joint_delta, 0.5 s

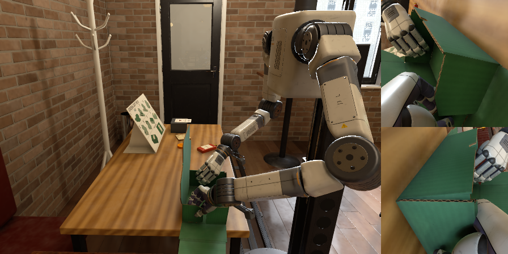R joints -9 19 -42 93 15 -17 -62, 388 -17 830, 68 -1 -74, 9 99 7, 4, tips 15 36 123, 21 54 124, 5 56 123, -12 57 121, -27 58 109. L joints 0 48 -42 92 93 -26 -121, 410 214 842, 58 -8 -81, 15 99 0, 0, tips 15 -43 122, 20 -55 124, 4 -55 124, -14 -53 122, -28 -55 109. Torso joints 908. Base. Camera 416 941 1413, 2 -94 -33, -100 -2 0

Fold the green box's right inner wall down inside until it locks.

R508504485457504556495496t502512496i500497499m499500500r500499500l499502501 L504495499490502495498500t506477489i500518491m500504498r501504498l500500500 T499 B500500500
